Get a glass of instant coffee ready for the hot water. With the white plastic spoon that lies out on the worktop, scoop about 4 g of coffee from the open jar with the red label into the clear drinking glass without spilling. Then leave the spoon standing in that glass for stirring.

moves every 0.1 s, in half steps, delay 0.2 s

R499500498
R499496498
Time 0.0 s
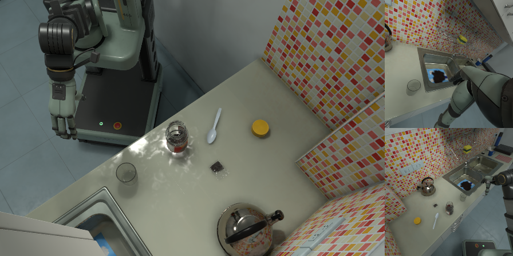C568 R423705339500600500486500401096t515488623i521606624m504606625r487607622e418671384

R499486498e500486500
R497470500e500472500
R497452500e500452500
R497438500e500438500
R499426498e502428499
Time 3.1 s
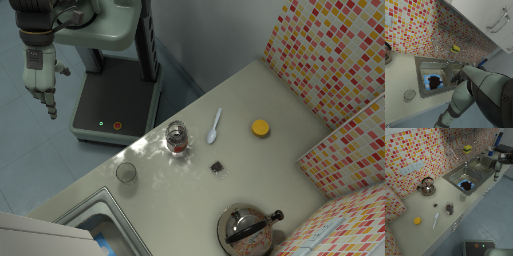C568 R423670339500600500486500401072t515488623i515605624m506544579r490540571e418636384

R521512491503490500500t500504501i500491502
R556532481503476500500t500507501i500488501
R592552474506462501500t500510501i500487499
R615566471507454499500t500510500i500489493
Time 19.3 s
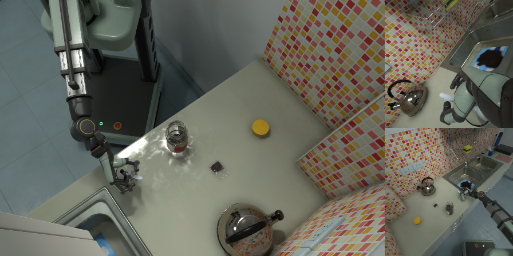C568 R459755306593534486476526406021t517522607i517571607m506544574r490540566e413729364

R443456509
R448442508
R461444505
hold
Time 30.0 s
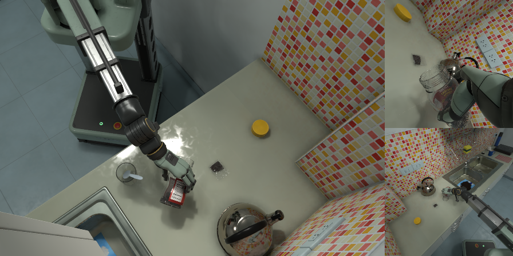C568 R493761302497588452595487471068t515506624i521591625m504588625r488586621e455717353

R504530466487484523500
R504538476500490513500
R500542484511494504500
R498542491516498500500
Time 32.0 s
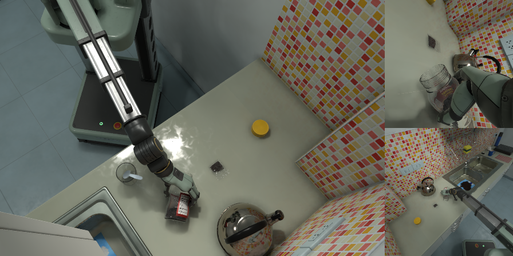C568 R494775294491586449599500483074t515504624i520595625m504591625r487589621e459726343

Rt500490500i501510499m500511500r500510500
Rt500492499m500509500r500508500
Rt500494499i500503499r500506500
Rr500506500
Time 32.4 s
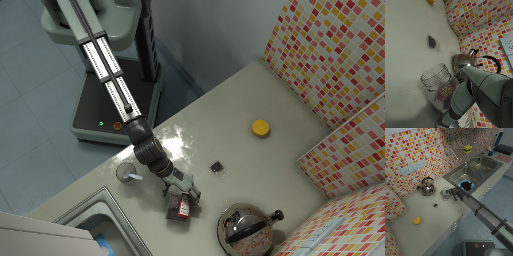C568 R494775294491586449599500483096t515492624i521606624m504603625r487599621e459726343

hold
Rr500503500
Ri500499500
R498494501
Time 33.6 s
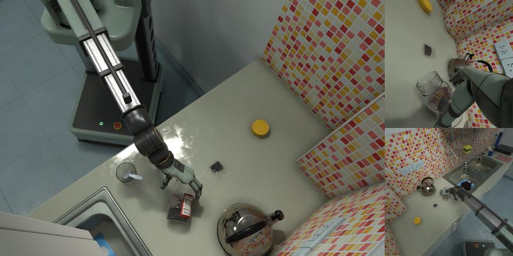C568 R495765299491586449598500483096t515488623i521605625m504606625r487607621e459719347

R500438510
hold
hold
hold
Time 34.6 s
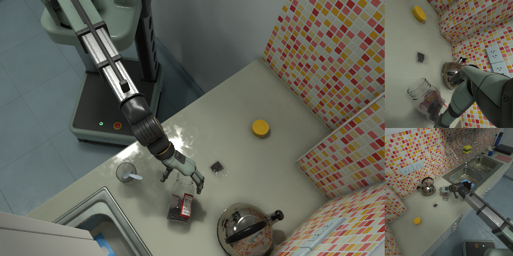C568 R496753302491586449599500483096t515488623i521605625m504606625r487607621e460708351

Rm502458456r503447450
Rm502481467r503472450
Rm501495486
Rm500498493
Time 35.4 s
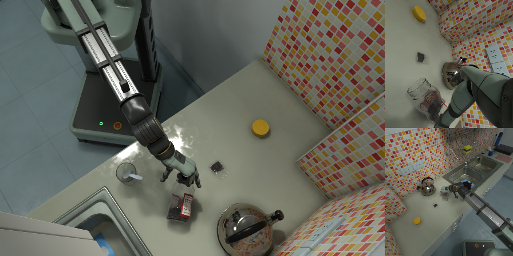C568 R496753302491586449599500483071t515488623i515605624m506543575r490540566e460707350

R470484488536514520500t500511501i500490501
R466484489538516523500t500510500i500489500
R461484490538520523500t500510500i500490500
R457484490538522523500t500510500i500489500
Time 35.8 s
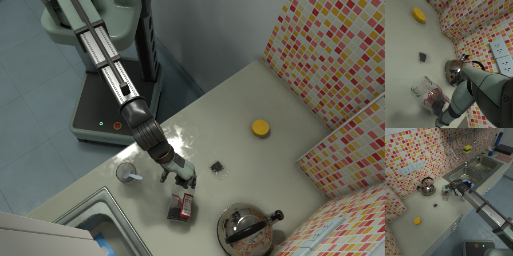C568 R493752301483590461597509479056t515498625i515595626m506544574r490540566e461703345

R457482490537524524500t500510500i500489500
R455482492537524524500t500509500i500489500
R454484493535524526500t500509500i500489500
R454484493534526527500t500509500i500495500
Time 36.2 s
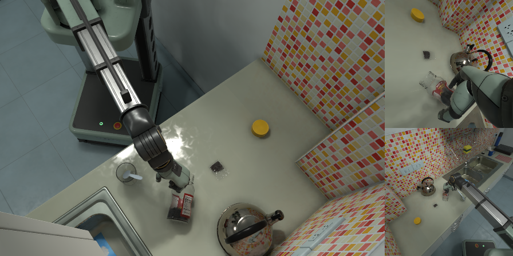C568 R486749300467593485592528472036t515511625i515580626m506544574r490540566e464695333

R455484494531526527500t500508500i500494500
R455484494529528528500t500502499i500494499
R455484494529528528500t501513497i502481496m500500498r500500498
R455484494529530528500t500502500i500499500m500500501r500499500
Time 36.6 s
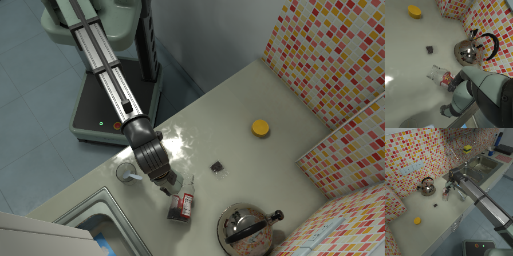C568 R479747300455589504584543467023t515520625i515573626m506544574r490540566e466692326

R456486496528530529500t500508499i500495499m499500500r500500499
R465488497521526524500t499497501i499509502m500500501r500500501
hold
hold
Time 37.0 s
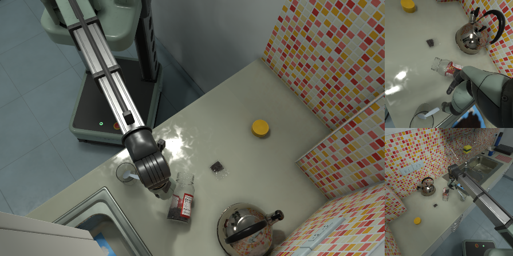C568 R472745300445580524571560463013t515526624i516564625m506543574r490540565e467690317

hold
hold
R496500501
R488512504
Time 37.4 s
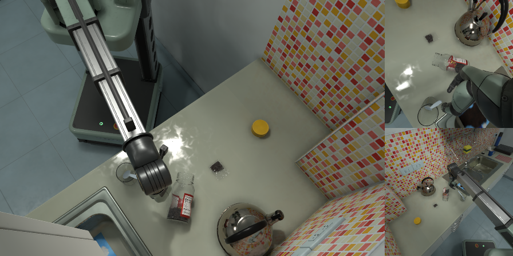C568 R469744301442575533564567462017t515525624i515569626m506544574r490540566e468690314

R479524512
R473534514
R471534515499500498500
R473532514
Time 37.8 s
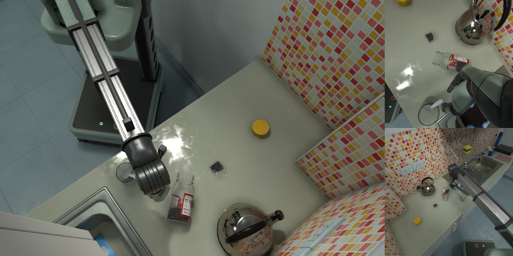C568 R468746302442574533564567462017t515525624i515569626m506544574r490540566e467692314

R474528513
R482520509
hold
hold
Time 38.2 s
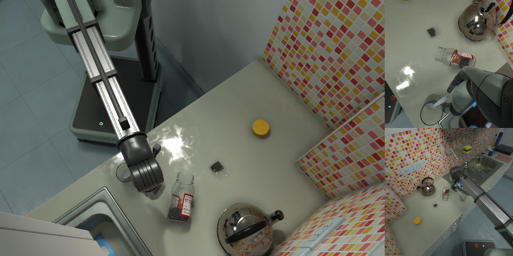C568 R464752304442575533564566461017t515525624i515569626m506544574r490540566e462697317

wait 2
Rt500504500i500496500
Rt500505500i500495500
Rt500505500i500494500
Rt500505500i500494500
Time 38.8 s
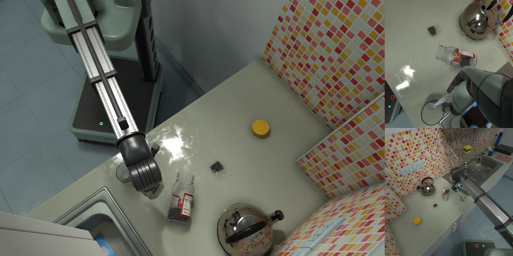C568 R463752304442575532564566461014t515526624i515568626m506543574r490540566e462698318

Rt500504500i500494500
Rt500504500i500494500
Rt500504500i501494500
Rt500504500i501494500
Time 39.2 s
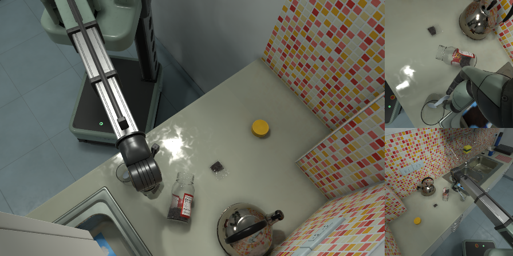C568 R463752304442575532564566461005t515532624i515560626m506543574r490540566e462698318

Rt500504500i501494500
Rt500504500i501494499
Rt500504500
Rt500505500
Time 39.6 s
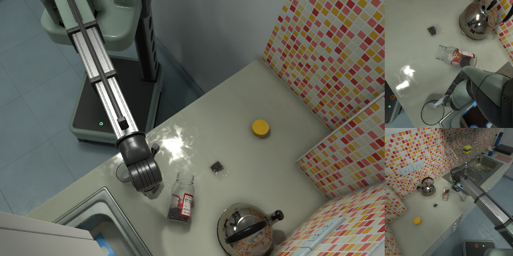C568 R463752304442575532564566461000t515537624i516554626m506543574r490540566e462697318

Rt500504499i500496499
Rt501507497i501492497m500500497r500500497
Rt501506497i501491497
Rt501508498i502490497m500500497r500500497
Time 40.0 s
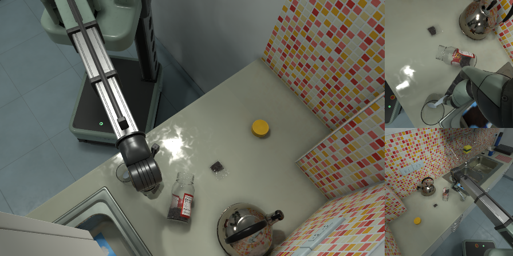C568 R463752304442575532564566461000t515538625i517552626m506543573r490540565e462697318

Rt501508498m500500497r500500497
Rm500500497r500500497
Ri501492497m500500497
Rm500500497r500500497
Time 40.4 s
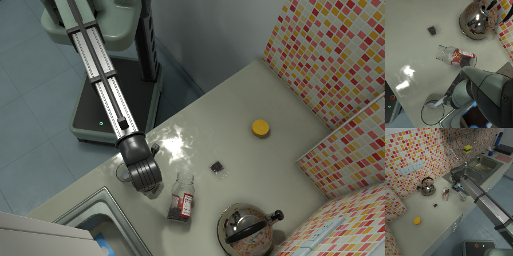C568 R463752304442575532564566461000t515538625i517551625m506544570r490540562e462697318

R500490500502498499500
R503474498m500500497r500501498
R509460495502496499500
R512450493502496499500
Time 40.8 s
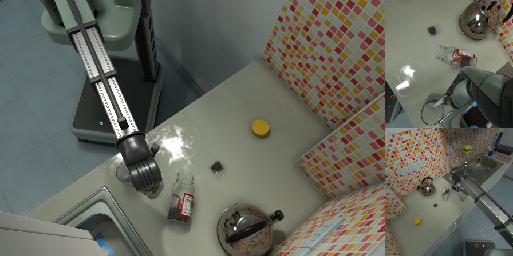C568 R464751304442575532565566462000t515538625i517551625m506544566r490541558e462697318

R517444492503496500500m500501499r500501499
R518438491
R523430487505498503500
R527426486505498506500
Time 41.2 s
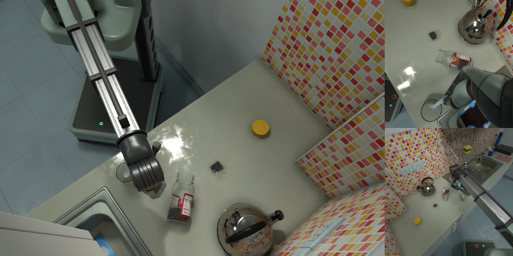C568 R466745303442575532566566464000t515538625i517551625m506544564r490542557e464692316

R539428488505494509500
R549436495501490512500
R560454509498480514500
R570474524494472515500
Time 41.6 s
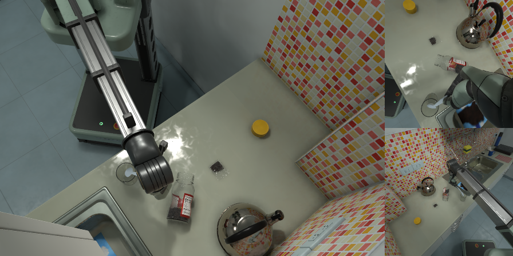C568 R470734301439572532564569466000t515538625i517551625m506545564r490542557e469683313

R576492539491462515500
R576508552490458516500
R570518564490454516500
R564526572488454517500
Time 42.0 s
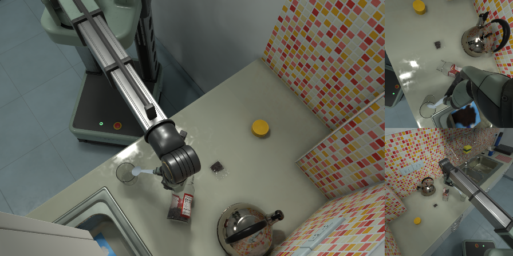C568 R481730304430568520563573474000t515538625i517551625m506545564r490542557e483679317

R558530577488454517500
R550532580490454516500
R544536582491454517500
R538540584491454517500
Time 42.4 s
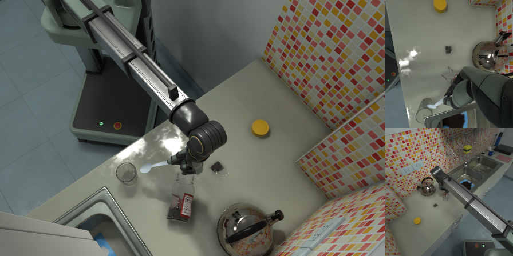C568 R492734316421561495561578486000t515538625i517551625m506545564r490542557e499685337

R534542585491454517500t502509497i501493498
R529542586491454517500
R527544586491454517500
R522544584491454517500
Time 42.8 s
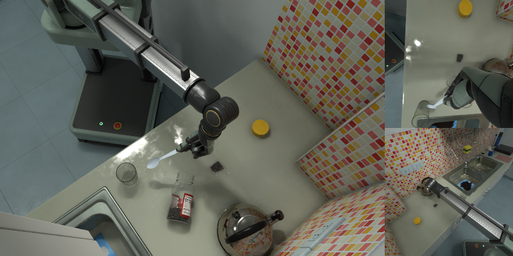C568 R497739326419554475556582495000t515539624i517551626m506545564r490542557e504690351

R520546581491454517500
R516548576492454519500
R514548573492454519500
R511548570490454520500
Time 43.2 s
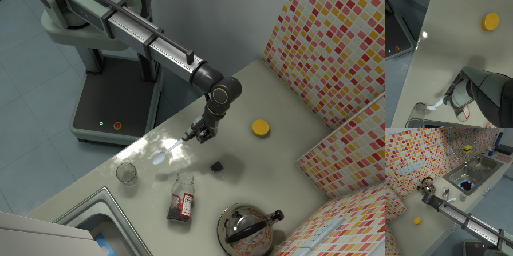C568 R501746338423544453548588503000t515539624i517552626m506545564r490542557e508699371

R509546564490454520500
R508546559490454520500
R508544552492454519500
R507546545492454519500
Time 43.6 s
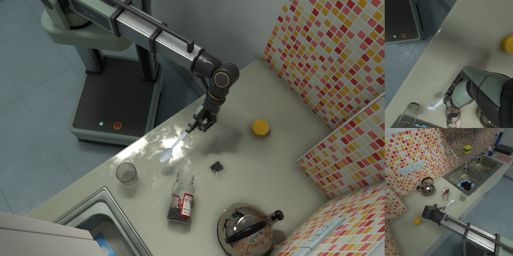C568 R504754349435532431535593510000t515539624i517552626m506545564r490542557e508711392

R507544538490454520500
R506544533492454522500
R504542525492454522500
R506540518492456522500
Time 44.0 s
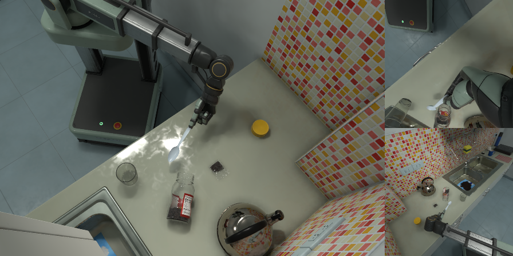C568 R506760355448523418524596512000t515539624i517552626m506545564r490542557e506718401

R505540509490456520500
R506538501489456521500
R503532498491462517500
R502520496494474512500
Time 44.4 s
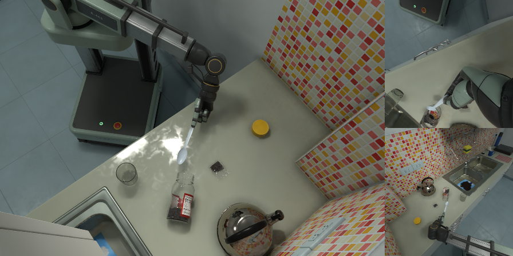C568 R508767357470512406508599511000t515539624i517552626m506545564r490542557e502729411

hold
hold
hold
hold
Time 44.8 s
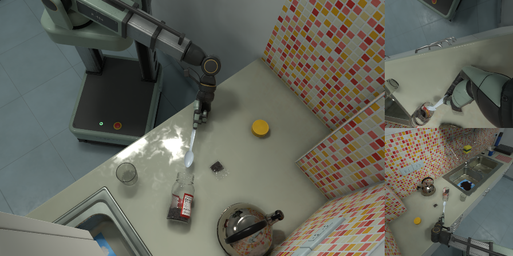C568 R509769356480509402501600508000t515539624i517552626m506545564r490542557e500732413

hold
hold
R496498498
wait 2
R492498476503502495500
R486500453510502490500
R480504429510502487500
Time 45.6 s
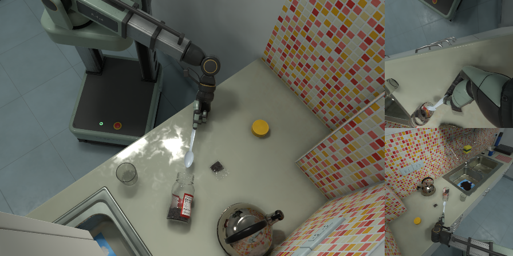C568 R508770356480509402501600509000t515539624i517552626m506545564r490542557e499732413

R479506418
R481508414505500493500
R482508412505500496500
R482506415509500495500
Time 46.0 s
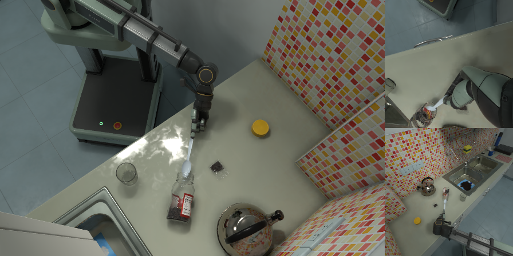C568 R506771346480514403507599513000t515539624i517552626m506545564r490542557e497731405

R484504421512500496500
R485500428513500497500
R487500434513500497500
R489504440
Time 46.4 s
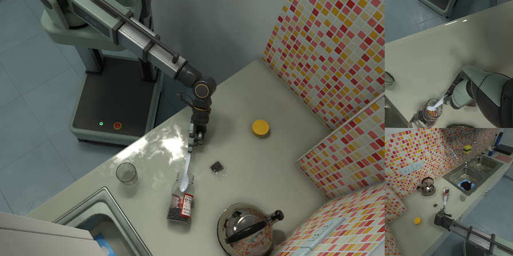C568 R504772334480519404509598517000t515539624i517552626m506545564r490542557e495731393

R488506446
R489510450
R490510455498500501500
R490512457496500501500
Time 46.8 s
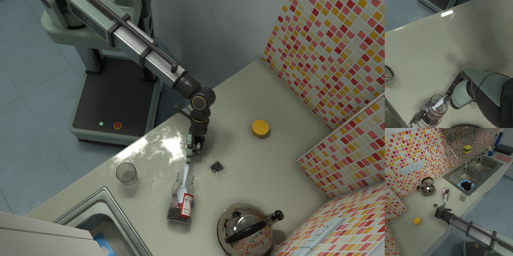C568 R502773325480524405510597522000t515539624i517552626m506545564r490542557e494730382

R491512459
R490512462493500501500
R492510463493500501500
R491510466491500502500
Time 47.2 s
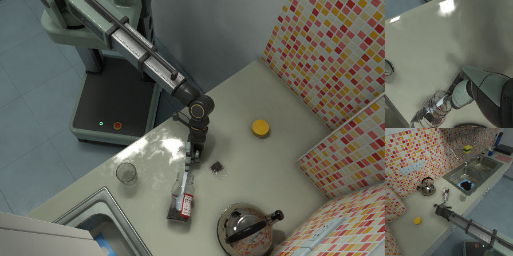C568 R501775318480522405509597521000t515539624i517552626m506545564r490542557e494732377

R493508468490500500500
R494506477487500503500
R495502484482500504500
R498496497480500503500
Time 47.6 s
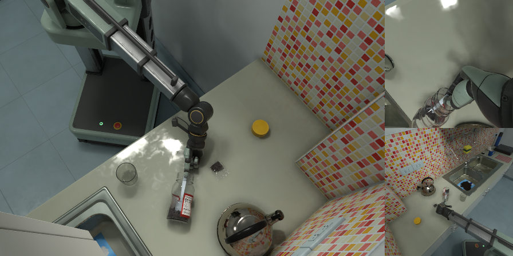C568 R500777312479517404508598515000t515539624i517552626m506545564r490542557e493736373

R498492507480500503500
R501488517482498504500
R503486523484498502500
R503486530488500501500
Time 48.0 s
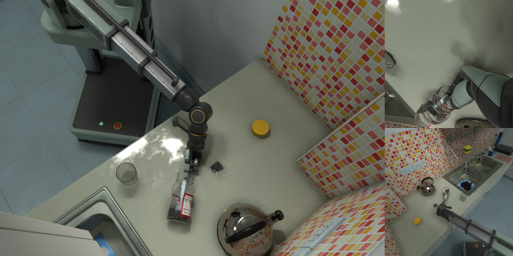C568 R500776312479507402507600506000t515539624i517552626m506545564r490542557e494738375

R506488536488500501500
R506492543491500502500
R507494548491500502500
R508496552491500502500
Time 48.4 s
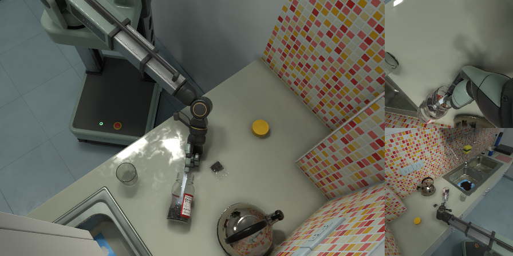C568 R501774318480500402505600499000t515539624i517552626m506545564r490542557e494740382

R507498558
R508498562
R510500568497500500500
R510500571
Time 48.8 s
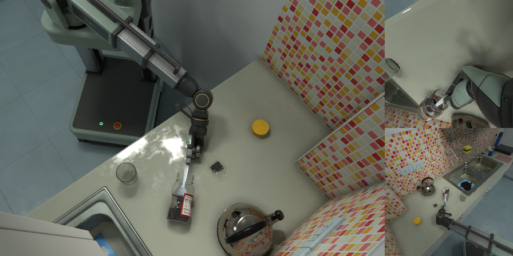C568 R503773326480496402505600495000t515539624i517552626m506545564r490542557e495741391

R511500575
R511498575
R510498578
R512498577
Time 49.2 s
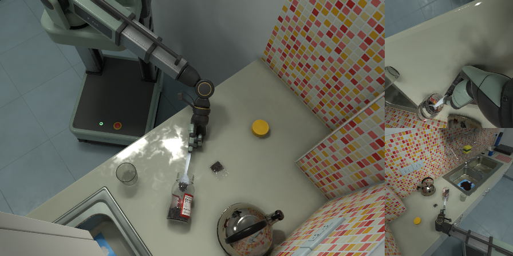C568 R504774336480495402505600494000t515539624i517552626m506545564r490542557e496741398

R510498578
R512498577
R509498574
R506498553
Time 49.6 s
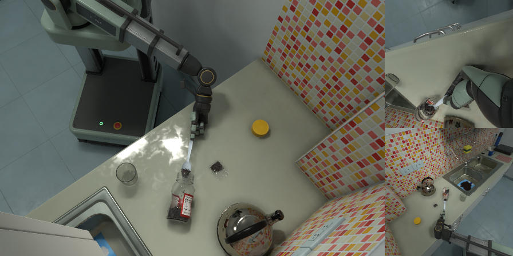C568 R506773348480495402505600494000t515539624i517552626m506545564r490542557e497741409

R503498530
hold
R500498503
hold
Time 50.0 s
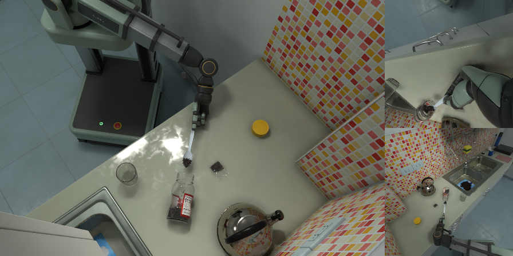C568 R508773357480495402505600494000t515539624i517552626m506545564r490542557e498741417

hold
hold
hold
hold
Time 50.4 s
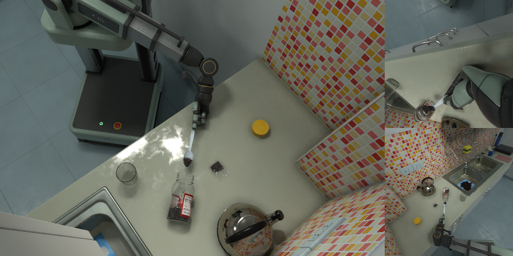C568 R508773357480495402505600494000t515539624i517552626m506545564r490542557e498741417

R482476504499506498500
R469454509499510496500
R453434511499514496500
R445426510500518497500
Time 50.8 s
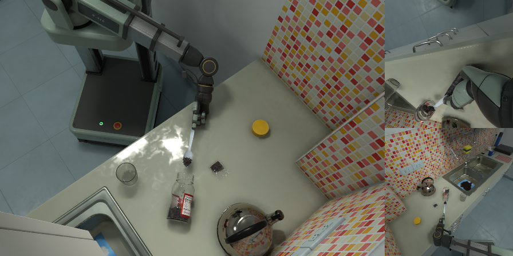C568 R507772357479495402505600494000t515539624i517552626m506545564r490542557e498741417

R437426504499520498500
R431430496500522500500
R425438485500522500500
R421450473500524500500
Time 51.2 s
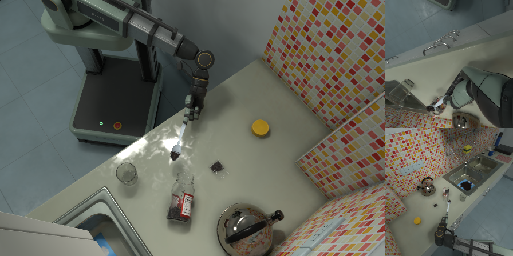C568 R497760359468495405506600493000t515539624i517552626m506545564r490542557e493730418

R416466461500524500500
R416482451500522500500
R416496444500520500500
R417504443502518499500
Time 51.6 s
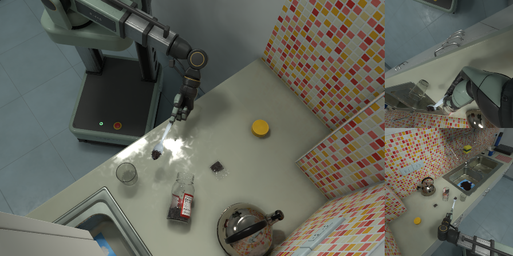C568 R485754354457496410505600493000t515539624i517552626m506545564r490542557e486725412

R423508444503516498500
R432506449508514494500
R446498456514512492500
R459488466521508488500
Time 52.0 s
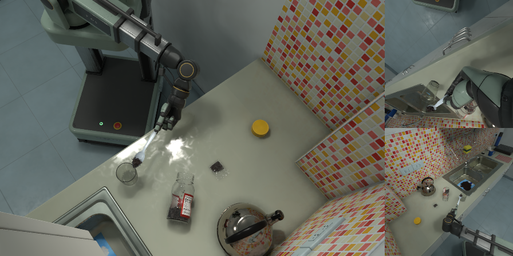C568 R474755347450497413505600493000t515539624i517552626m506545564r490542557e481725405

R470478475528506483500
R480470480532502483500
R485464484535500480500
R488462484537500479500
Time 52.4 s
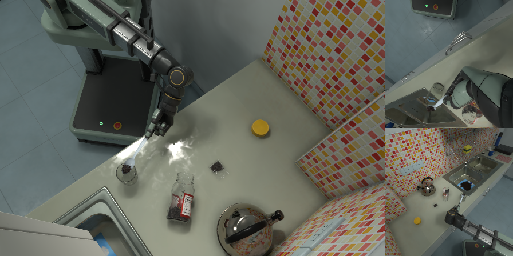C568 R467754342446510416511599504000t515539624i517552626m506545564r490542557e476720398

R489462483537498479500
R488462481537498479500
R487462480537498479500
R486464478538498478500
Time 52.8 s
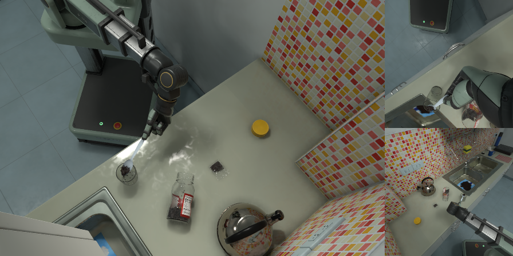C568 R466749339449534421523594526000t515539624i517552626m506545564r490542557e470706388

R483464475540498479500
R481464472540498479500
R480466468537500479500
R479466466537500479500
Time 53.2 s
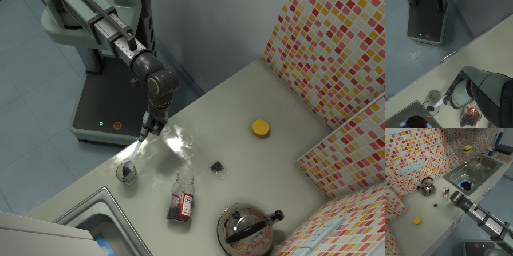C568 R464745337454553428532585542000t515539624i517552626m506545564r490542557e466698380

R477468464537500479500
R479470466535500480500
R483478475526500485500
R488486484515500490500
